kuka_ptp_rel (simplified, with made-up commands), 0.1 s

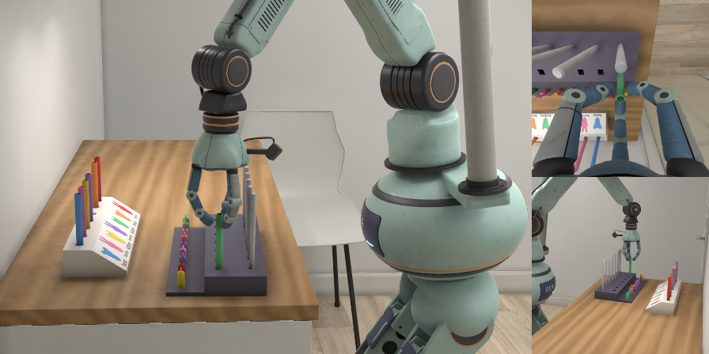R joints -36 27 105 -7 42 -18, 383 287 129, 1 0 -100, 52 85 1, 21, tips 0 -18 147, 17 10 147, -15 9 147. Torso joints 276. Base. Camera 429 1638 558, -9 -96 -26, -100 9 2

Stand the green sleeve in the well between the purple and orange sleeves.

PTP_REL {A1 -0.01, A2 0.14, A3 0.06, A4 -0.03, A5 -0.19, A6 0.05}
GRIP(11.6)
SET_thumb({thumb_x 0.0, thumb_y 1.5, thumb_z 0.0})
SET_index({index_x -1.5, index_y -1.0, index_z 0.1})
SET_middle({middle_x 1.7, middle_y -0.7, middle_z -0.4})
